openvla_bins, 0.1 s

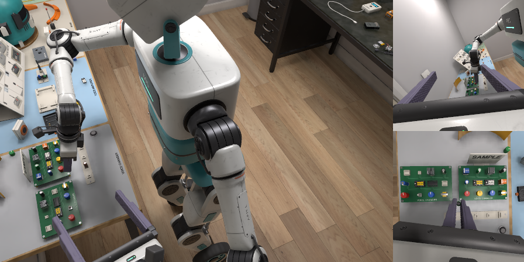R -442 120 1120, -30 65 70, -25 -76 60, 11. L -221 165 685, -65 -56 52, 73 -26 63, 128. Base. Camera 1814, 2 -62 -78

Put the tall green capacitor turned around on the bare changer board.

127 131 125 128 119 117 0 128 128 128 128 128 128 255 128 128 128
